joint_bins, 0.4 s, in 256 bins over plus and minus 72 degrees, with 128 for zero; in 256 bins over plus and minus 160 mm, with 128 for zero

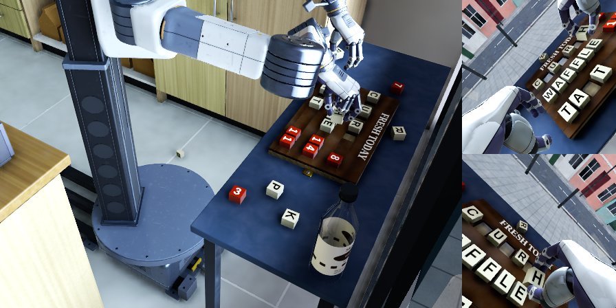R joints 92 33 -112 112 -134 86 -69, 542 -146 839, 2 -7 -100, 91 -40 5, 26, tips 16 26 124, 24 66 125, 6 67 125, -10 43 56, -22 42 51. L joints 86 41 -103 97 76 -39 16, 586 103 836, -1 0 -100, -70 72 0, 38, tips 15 -21 125, 23 -73 125, 7 -74 125, -10 -40 66, -22 -39 59. Torso joints 637. Base. Camera 257 -1086 1588, 1 72 -69, 100 1 3

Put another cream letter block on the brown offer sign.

124 100 132 89 135 128 121 29 128 127 128 128 128 128 128 128 128 128 128 128 128 128 128 119 141 138 112 168 123 61 99 128 128 128 128 128 128 128 128 128 128 128 128 128 128 128 128 128 128 128
